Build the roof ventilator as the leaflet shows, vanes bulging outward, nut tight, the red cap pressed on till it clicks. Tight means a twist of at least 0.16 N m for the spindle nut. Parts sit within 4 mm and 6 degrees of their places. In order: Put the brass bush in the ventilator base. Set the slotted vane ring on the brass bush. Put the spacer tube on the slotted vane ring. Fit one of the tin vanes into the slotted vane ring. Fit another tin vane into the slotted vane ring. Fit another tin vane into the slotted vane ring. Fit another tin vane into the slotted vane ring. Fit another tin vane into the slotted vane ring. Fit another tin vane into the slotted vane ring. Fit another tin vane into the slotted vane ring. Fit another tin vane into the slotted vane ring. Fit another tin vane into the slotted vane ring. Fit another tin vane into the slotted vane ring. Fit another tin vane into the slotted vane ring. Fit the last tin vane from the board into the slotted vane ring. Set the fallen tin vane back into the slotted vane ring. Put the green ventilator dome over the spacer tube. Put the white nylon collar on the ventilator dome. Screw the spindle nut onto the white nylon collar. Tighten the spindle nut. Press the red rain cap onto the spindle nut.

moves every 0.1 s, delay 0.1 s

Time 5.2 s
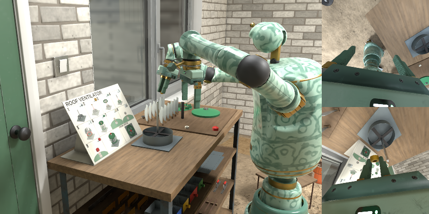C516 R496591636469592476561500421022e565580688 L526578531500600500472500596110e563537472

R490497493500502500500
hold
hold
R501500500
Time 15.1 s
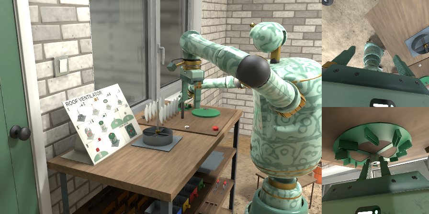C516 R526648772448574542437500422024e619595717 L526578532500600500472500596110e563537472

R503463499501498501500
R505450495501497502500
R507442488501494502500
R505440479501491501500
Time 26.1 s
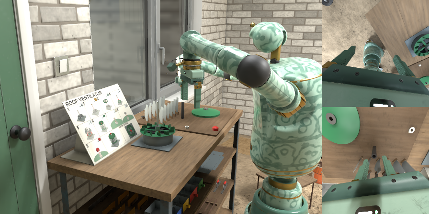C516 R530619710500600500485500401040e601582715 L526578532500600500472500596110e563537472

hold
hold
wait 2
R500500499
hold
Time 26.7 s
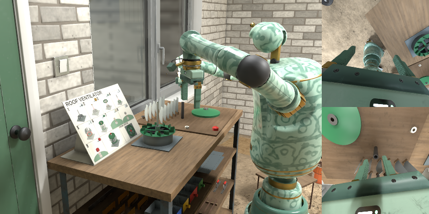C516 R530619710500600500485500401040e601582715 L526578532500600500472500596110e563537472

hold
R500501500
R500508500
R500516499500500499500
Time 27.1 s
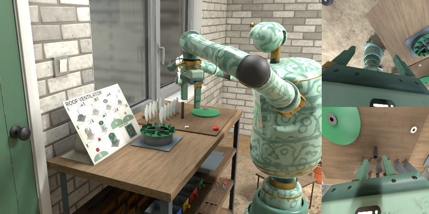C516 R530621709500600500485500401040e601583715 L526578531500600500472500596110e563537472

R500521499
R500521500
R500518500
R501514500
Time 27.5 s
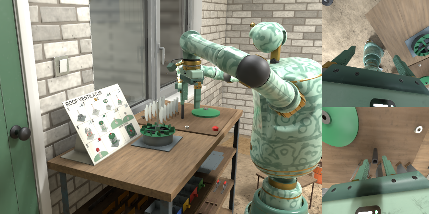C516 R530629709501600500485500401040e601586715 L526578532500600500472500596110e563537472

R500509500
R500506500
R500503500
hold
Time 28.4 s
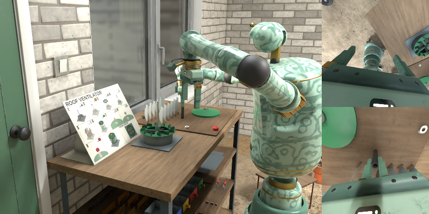C516 R530632709501600500485500401017e601587715 L526578531500600500472500596110e563537472

R500498500
R500492500
R500485499
R501481499
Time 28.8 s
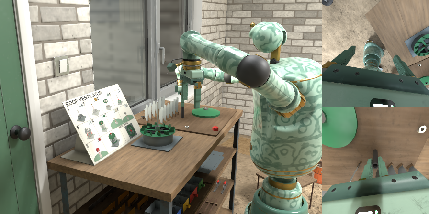C516 R530630709501600500485500401016e601586715 L526578532500600500472500596110e563537472

R501482499
R500489500
R500496500
hold
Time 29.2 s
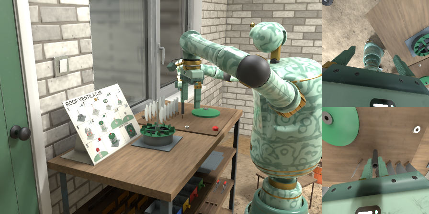C516 R530625709501600500485500401016e600584715 L526578532500600500472500596110e563537472

R501499500
hold
hold
R501499500
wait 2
R501498500
R501494500e501495500 L501495500e500498500
R501487500500500501500e502486499 L502488499e501492500
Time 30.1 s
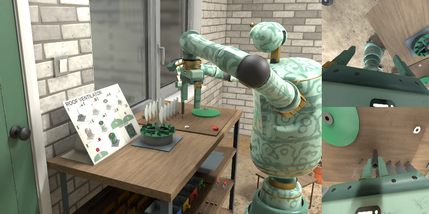C516 R530624709501600500485500401016e601583715 L526577532500600500472500596110e563537472

R501480500e503477498 L502480499e502484500
R502474500e502471497 L502474500e503479501
R501470499e501470497 L502471500e503476503
R500472499e501471497 L501473500e504476502
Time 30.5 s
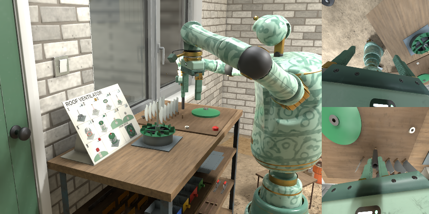C516 R530616709500600500485500401016e602576714 L526568531500600500472500596110e564532472

R500475500e501473497 L500476500e504477502
R501477500e501476497 L500478500e503479502
R501478500e501477497 L500478500e503479501
R500477500e500476497 L500477500e503478501
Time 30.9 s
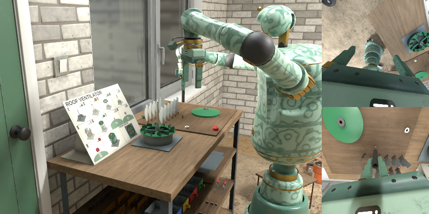C516 R530605709500600500485500401016e602564713 L526558531500600500472500596110e565522473

R500478500e500476497 L500478499e503478501
R500479499e500476497 L500480500e503478501
R500483500e500478497 L500484500e502480501
R500489500e500483497 L500489500e501486500
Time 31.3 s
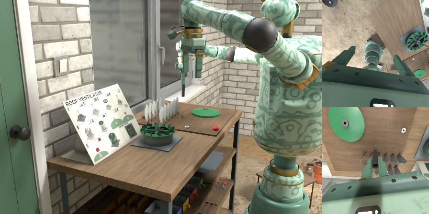C516 R530596709500600500485500401016e602552711 L526549532500600500472500596110e566510474

L500496500
hold
hold
hold
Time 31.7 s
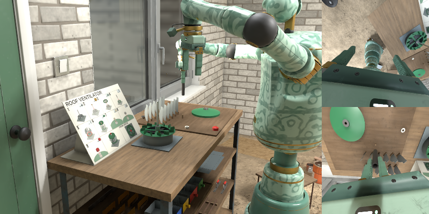C516 R530595709500600500485500401016e602550711 L526548532500600500472500596110e566509474

hold
B500499502
L500499499 B499494511
B498487526
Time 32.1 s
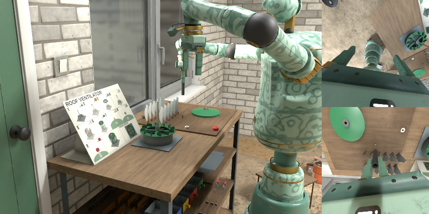C516 R529595709500600500486500401016e602550711 L526548531500600500471500596110e567509474

L501499501 B497479542
B497473554
B497468564
B496464571
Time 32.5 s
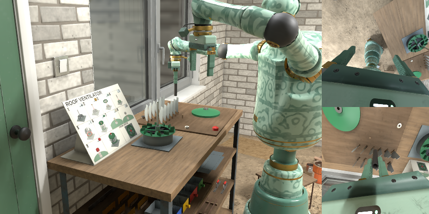C516 R516595703500600500499500400016e590550714 L536548526500600500459500591110e581509474

B496463574
B496464573
B497466569
B497469561
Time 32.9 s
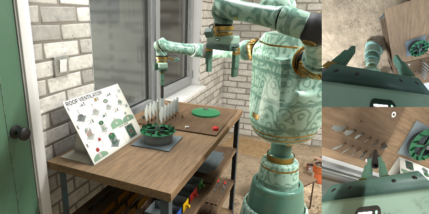C516 R496595689500600500520500402016e566550715 L552548521500600500441500581110e607509479

B497475549
B497483534
B499491518
hold
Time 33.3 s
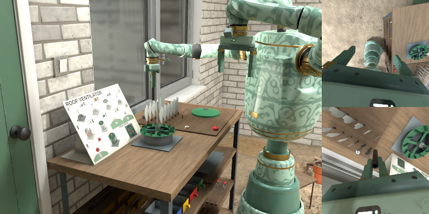C516 R486595679500600500532500405016e549550713 L563548519500600500431500572110e626509486

hold
hold
hold
hold
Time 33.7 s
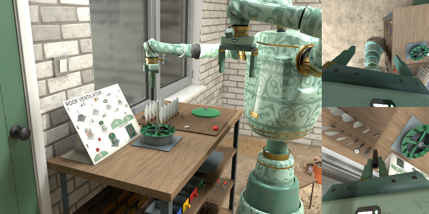C516 R485595679500600500532500405016e549550713 L563548519500600500431500572110e626509486

hold
R501498498
R502495489
R503490476
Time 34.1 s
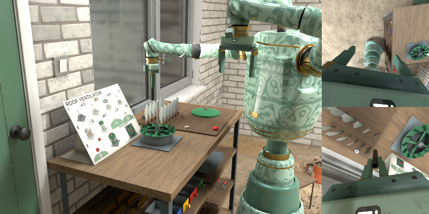C516 R486594677500600500532500405016e548550713 L563548519500600500431500572110e625509486

R505484460500499500500
R507480448500498500500
R508477441
R508476439500499500500
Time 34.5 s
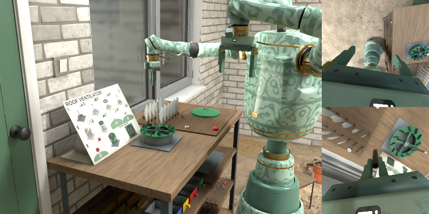C516 R488588661500600500534500406016e544548707 L563548519500600500431500572110e625509486

R507477439499499500500
R507477440499498500500
R508477444
R507479449500499500500
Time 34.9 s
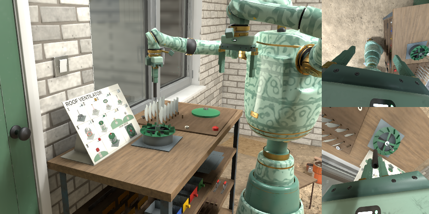C516 R491578633500600500536500407016e536539687 L563548519500600500431500572110e625509486

R505488463
R503498478
R502502491
hold
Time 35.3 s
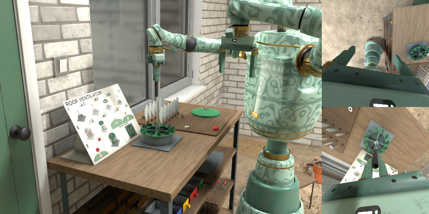C516 R493575621500600500536500407016e534537679 L563548519500600500431500572110e625509486

hold
hold
R501500500
R502501500
R503503499
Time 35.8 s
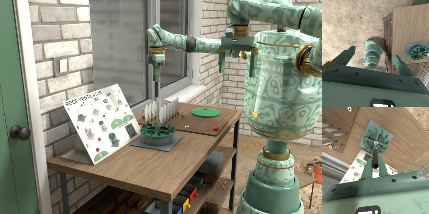C516 R493576621500600500536500407016e534537679 L563548519500600500431500572110e625509486

R503503499
R503504499
R502504500
R502504500
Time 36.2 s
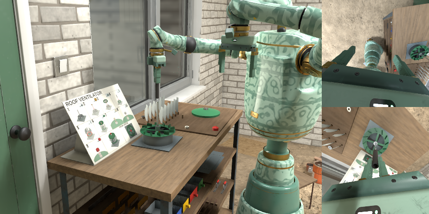C516 R494577621500600500536500407016e534538679 L563548519500600500431500572110e625509486

R501504500
R501504500
R500504501
R500504501
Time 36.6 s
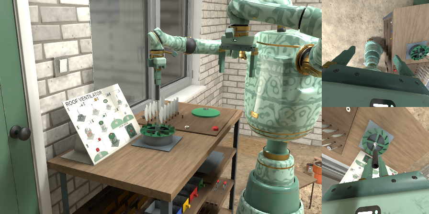C516 R494579621500600500536500407016e534539679 L563548519500600500431500572110e625509486

R501504500
R501504500
R501504500
R500504500
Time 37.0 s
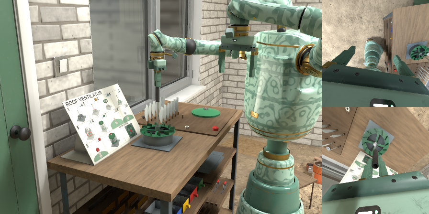C516 R494582621500600500536500407016e534541680 L563548519500600500431500572110e625509486

R500504500
R501504500
hold
hold
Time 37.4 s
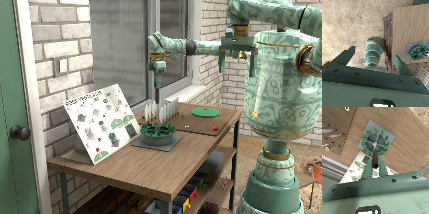C516 R494584621500600500536500407016e534542680 L563548519500600500431500572110e625509486

hold
R500505501
R500515501
R500526501
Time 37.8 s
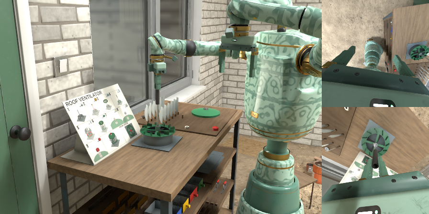C516 R494585621500600500536500407016e534542680 L563548519500600500431500572110e625509486

R501534500
R501538500
R501539500
R500535501500499501500
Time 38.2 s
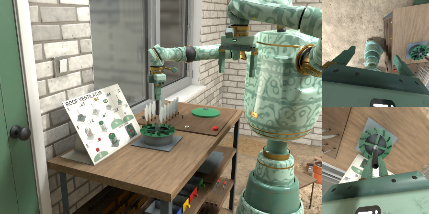C516 R494600621501600500536500407016e535550680 L563548519500600500431500572110e625509486

R500529501
R501522500
R501515500
R500508500
